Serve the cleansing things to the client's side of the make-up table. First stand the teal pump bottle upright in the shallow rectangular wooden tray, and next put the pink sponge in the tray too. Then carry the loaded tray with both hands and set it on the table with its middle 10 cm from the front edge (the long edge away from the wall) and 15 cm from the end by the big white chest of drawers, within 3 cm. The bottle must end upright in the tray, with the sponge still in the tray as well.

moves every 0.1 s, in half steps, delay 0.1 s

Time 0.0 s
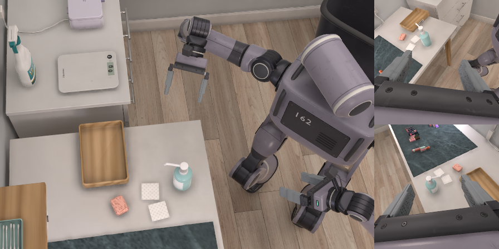C562 R513843456479557421403495522094e523871541 L592849388435556552574532559094e674874355

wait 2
R498506498502502498500
R496514496501504494500
R495520492503504492500e495512490
R493528489505506488500e493514485
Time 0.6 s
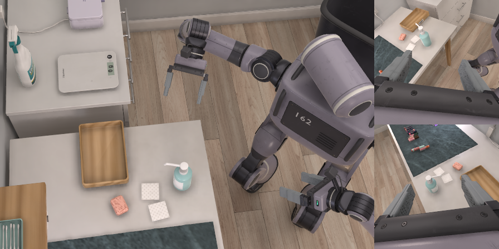C562 R513846455480559422403498524094e523872540 L592849388435556552574532559094e674874355

R493536487507508485500e492516483
R494544482509510483500e492516481
R498548478510510481500e490516475
R500552474510510481500e489520471
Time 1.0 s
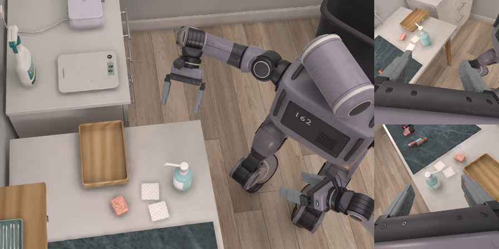C562 R511855451483567427405509531094e521876535 L592849388435556552574532559094e674874355

R503556470512512481500e489516469
R509556467515512483500e489512467
R513554465517512484500e486512459
R517554462517512486500
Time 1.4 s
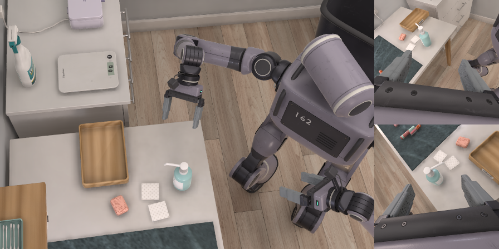C562 R513868444486576437411518542094e518879527 L592849388435556552574532559094e674874355

R521550464517512488500
R523546466517510492500e488500453
R523542466518510496500e488494455
R523538468518510498500e490492453
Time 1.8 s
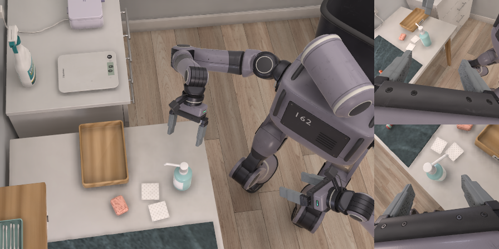C562 R517878436486585449416517552094e515879517 L592849388435556552574532559094e674874355

R524534472516510501500e492490455
R520530476514510505500e493488463
R518524480513508507500e495486462
R515518485511508507500e495486470
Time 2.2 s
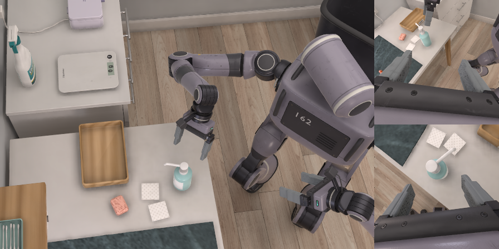C562 R522885430480590461420508560094e513877508 L592849388435556552574532559094e674874355

R513516489509508507500e497490472
R509512491507506505500e498490480
R505508493504504504500e499490486
R502504496502502504500e499492492
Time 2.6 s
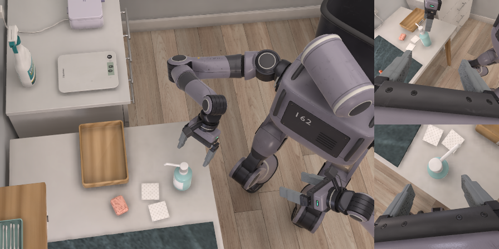C562 R523887428474591467423501564094e513874503 L592849388435556552574532559094e674874355

R502502498502500502500
hold
hold
hold
R491518495e499498512
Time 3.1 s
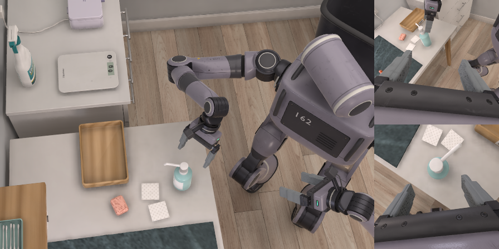C562 R524888427473591468423500564094e513874502 L592849388435556552574532559094e674874355

R483540487e500498518
R476558482e501510516
R476566478
R480568476
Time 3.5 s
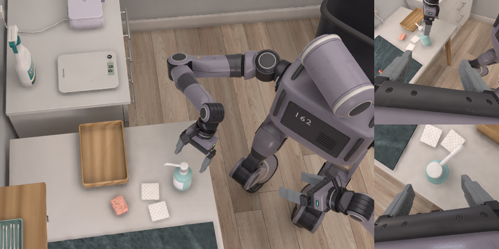C562 R520897424473591468423500564094e513876505 L592849388435556552574532559094e674874355

R484562477
R488546483
R491530489
R495516494
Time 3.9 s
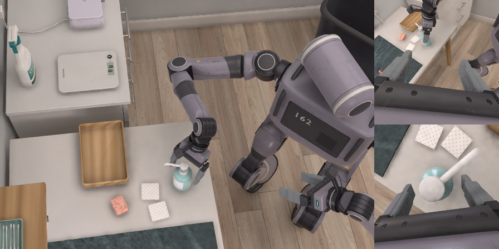C562 R516909420473591468423500564094e514880504 L592849388435556552574532559094e674874355

hold
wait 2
R500498500500500500460
R500498500500500500460
R500500500500500500460
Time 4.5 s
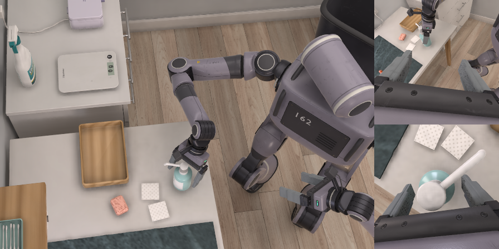C562 R516910419473591468423500564094e514880504 L592849388435556552574532559094e674874355

hold
R500500500500500500460
R500500500500500500490
R500488500500500500490
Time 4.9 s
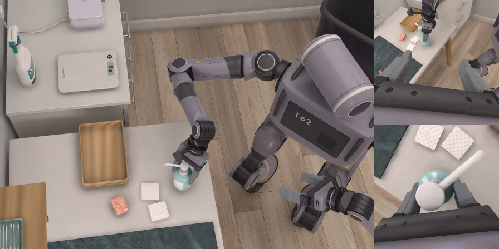C562 R516910419473591468423500564061e514880505 L592849388435556552574532559094e674874355

R498464500500500500490
R494436501
R486416501
R462422503498502502500
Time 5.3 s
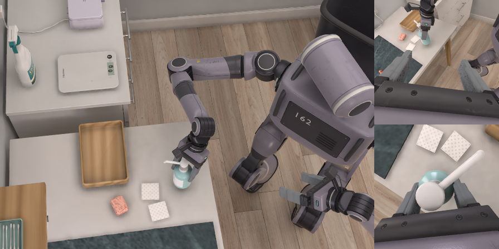C562 R515901420473591468423500564060e513876502 L592849388435556552574532559094e674874355

R427454511500506502500
R403482515500506500500
R395496515500506500500
R395498515498506502500
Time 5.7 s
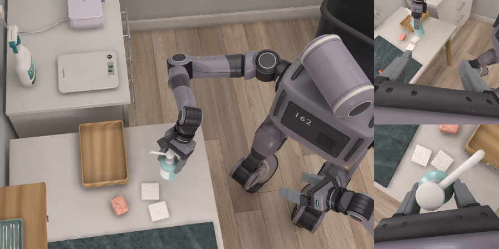C562 R498892422473591469425501567060e513873505 L592849388435556552574532559094e674874355

R395500515498506502500
R395500515500508502500
R395500513500508502500
R397500513500506502500
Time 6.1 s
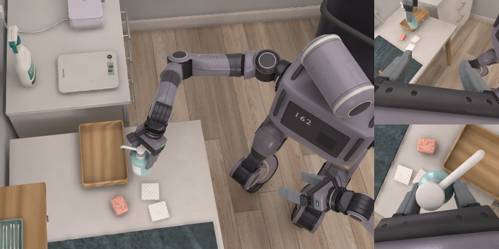C562 R475892426471591470429501570060e512872504 L592849388435556552574532559094e674874355

R395500515500506504500
R401508515500506504500
R415526514500506502500
R439538510
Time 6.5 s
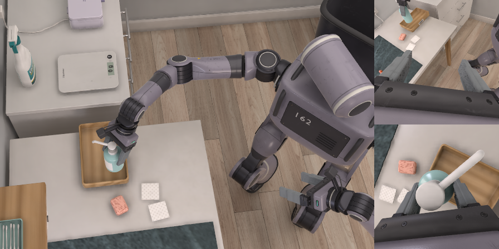C562 R453894430470591471432500573060e512870497 L592849388435556552574532559094e674874355

R472540503
R494530499
R500514500
hold
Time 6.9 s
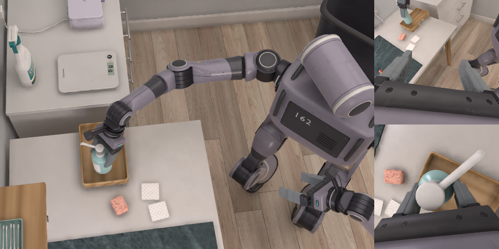C562 R448902430469591472433500574060e513872496 L592849388435556552574532559094e674874355

hold
hold
R504512498
R508524497
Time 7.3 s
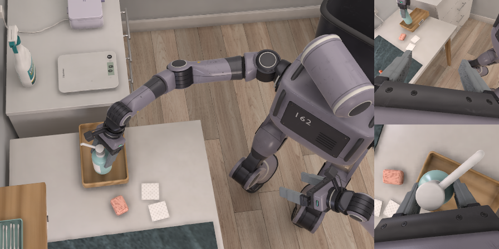C562 R448903430469591471433500574060e513872496 L592849388435556552574532559094e674874355

R506524499
R502518500
R502516500
R500514500
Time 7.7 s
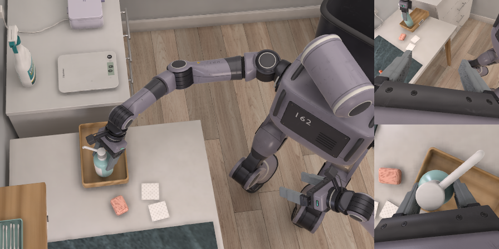C562 R449908430469591472433500574060e513875498 L592849388435556552574532559094e674874355

R500506500
hold
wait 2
R500500500500500500527
hold
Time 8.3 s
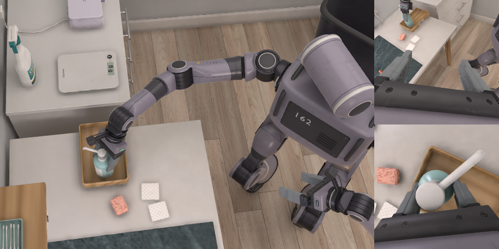C562 R448909430469591472433500574060e513875498 L592849388435556552574532559094e674874355

hold
hold
hold
hold
R504490504
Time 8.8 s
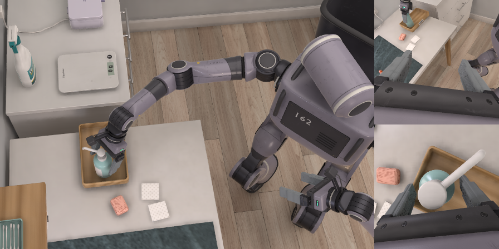C562 R448909430469591471433500574087e513875498 L592849388435556552574532559094e674874355

R511472509
R518448516
R524428522
R536426519500502500500
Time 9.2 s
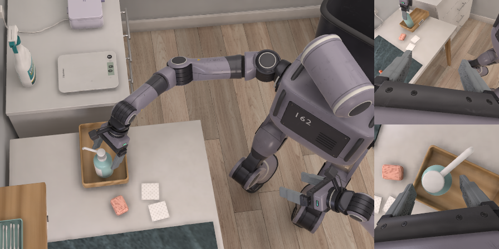C562 R452898433469591471433500574087e512872502 L592849388435556552574532559094e674874355

R551438509498506500500
R561474490498508502500
R565516468498512502500
R556544449498514502500
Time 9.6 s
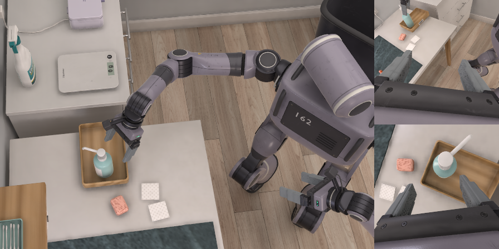C562 R465892431465590473438500578087e512872506 L592849388435556552574532559094e674874355

R540552432496516502500
R521550422496516502500
R506548415496514504500
R494542416496510504500
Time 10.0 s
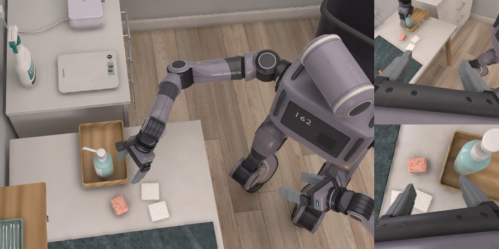C562 R470903415459588475448500585087e513876494 L592849388435556552574532559094e674874355

R487536421498508504500
R486528433498508502500
R488520453498506502500
R492510473498504502500
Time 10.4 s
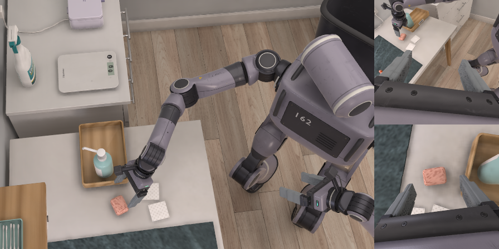C562 R467910400457587477453500588087e517878479 L592849388435556552574532559094e674874355

R495504488
R498500498
hold
hold
R494518501500500500497
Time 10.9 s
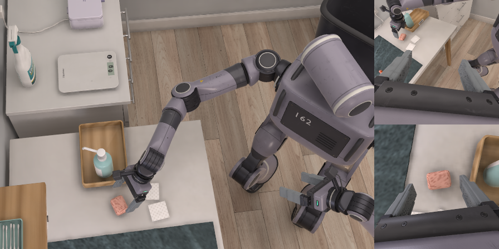C562 R467910399456587477454500589087e518877477 L592849388435556552574532559094e674874355

R488540499
R486554497
R486556495
R490548495
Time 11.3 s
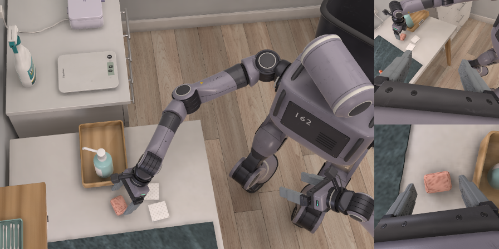C562 R464919398456587477454500589084e519881475 L592849388435556552574532559094e674874355

R493534495
R496518498
hold
hold
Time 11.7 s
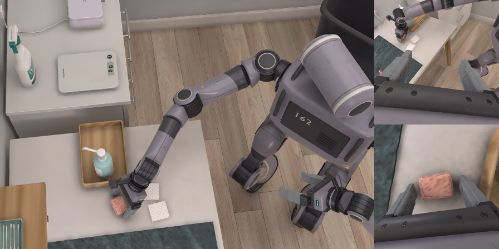C562 R463925397456587477454500589084e520883474 L592849388435556552574532559094e674874355

R498502500500500500463
hold
hold
hold
hold
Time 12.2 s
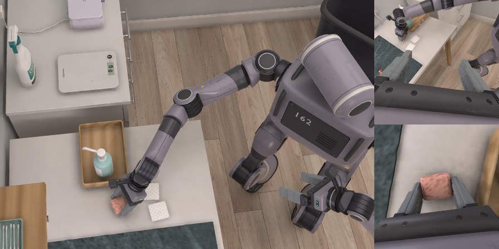C562 R463925398456587477454500589048e520883474 L592849388435556552574532559094e674874355

hold
R502488502
R504464504
R509438509
R516422523500502500500
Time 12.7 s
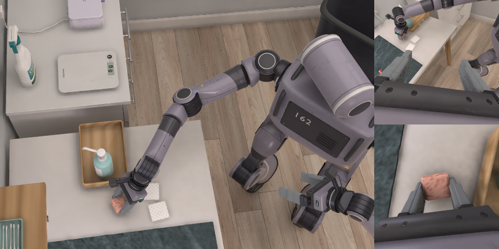C562 R463920398456587477453500589048e519880476 L592849388435556552574532559094e674874355

R522432548500508500500
R531462580500516500500
R533490597500520500500
R533500603500520498500
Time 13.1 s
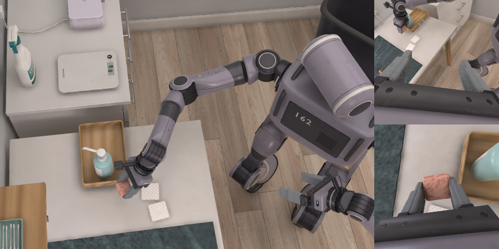C562 R469908411453586480461500592048e514879492 L592849388435556552574532559094e674874355

R528500606500522498500
R516500609502524498500
R496502607502524498500
R471502601502526498500
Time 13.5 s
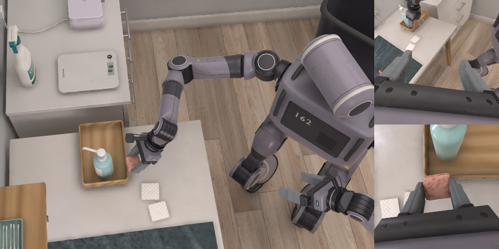C562 R474908434451586488477500597048e514878512 L592849388435556552574532559094e674874355

R444500591502526498500
R424500573500524500500
R415508560500522500500
R420522547502518500500
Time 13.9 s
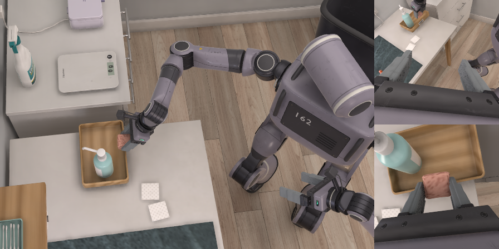C562 R461908453450586497496501600048e515876520 L592849388435556552574532559094e674874355

R437532534502514500500
R467538515e500502496
R486530503
R496514500
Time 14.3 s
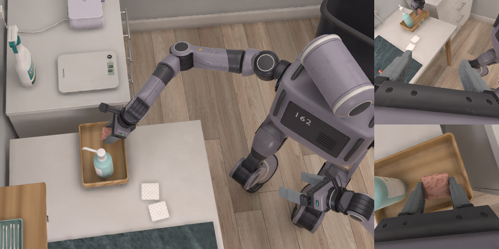C562 R450915459451587502504500600048e515876519 L592849388435556552574532559094e674874355

hold
hold
hold
R500516500
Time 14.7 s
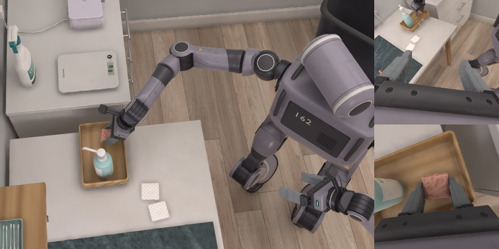C562 R449916459450587502504500600048e515876519 L592849388435556552574532559094e674874355

R500534500
R500536498
R502528500
R502516500
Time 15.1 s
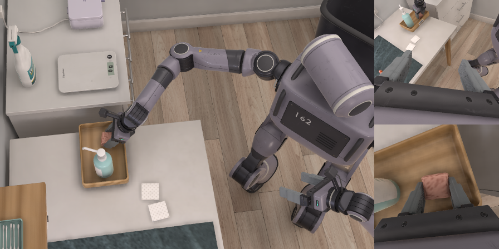C562 R449923459450587502504500600048e515878519 L592849388435556552574532559094e674874355

hold
hold
hold
R500500500498500500527
hold
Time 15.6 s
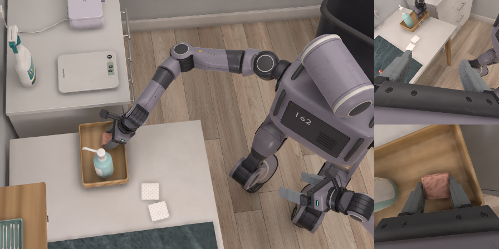C562 R450924459450587502504500600048e515879519 L592849388435556552574532559094e674874355

hold
hold
hold
hold
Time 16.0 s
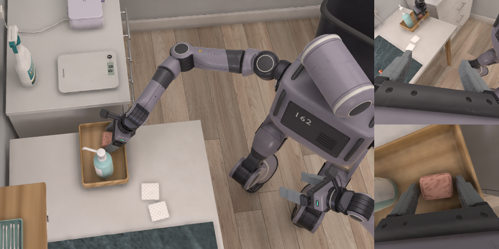C562 R450924459450587501504501600075e515878519 L592849388435556552574532559094e674874355

R500486500
R500462498502496498500
R489442507502490496500
R470436523501486494500
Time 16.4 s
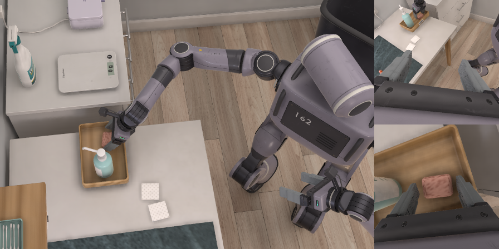C562 R449916460451587500500500600075e515876519 L592849388435556552574532559094e674874355

R454452542501484492500
R439476556501486492500
R439494554501488494500
R451500541500492496500
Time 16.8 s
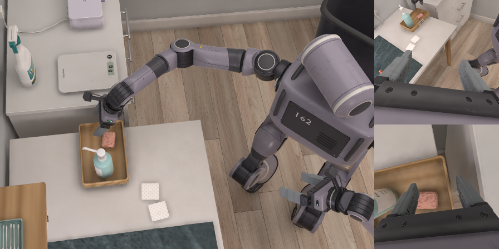C562 R437910470457590495489500599075e514873519 L592849388435556552574532559094e674874355

R472500525500496500500
R489500511
hold
R498500500500500500500
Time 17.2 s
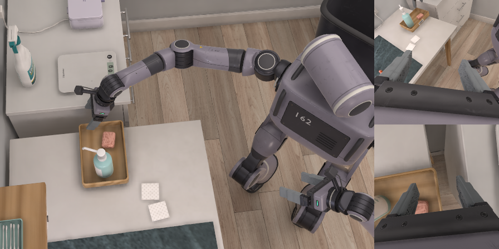C562 R433910474458590494487500599075e514873518 L592849388435556552574532559094e674874355

hold
hold
R500518496500500500460
R495536494500500500460
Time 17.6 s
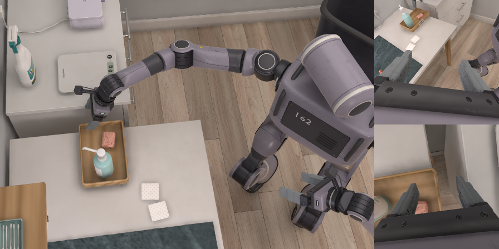C562 R433911473458591494487500599075e514873518 L592849388435556552574532559094e674874355

R493546495500500500460
R492548497
R492542499500500500479
R494530499
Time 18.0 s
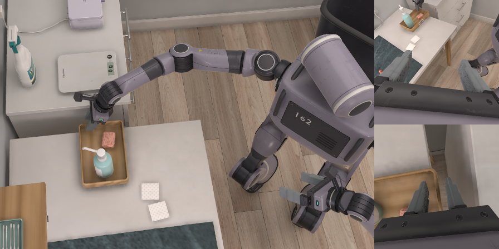C562 R431921472458591494487500599035e514877516 L592849388435556552574532559094e674874355

R498514500
hold
hold
hold
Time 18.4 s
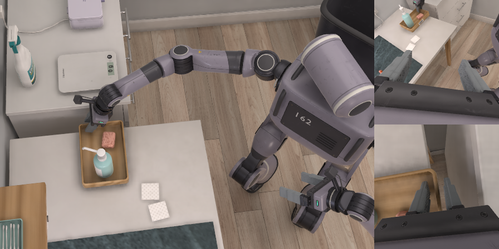C562 R431923472458591494487500599030e514877516 L592849388435556552574532559094e674874355

hold
hold
R500500500500500500470 L500500500500500500476
hold
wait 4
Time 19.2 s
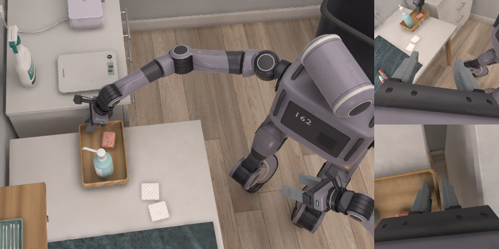C562 R431923472458590494487500599006e514877516 L592849388435556552574532559070e674874355

hold
hold
R507500505500498500500 L498506500504498498500
R517500515 L498516502512496495500
R526500522500496500500 L496526504519494492500
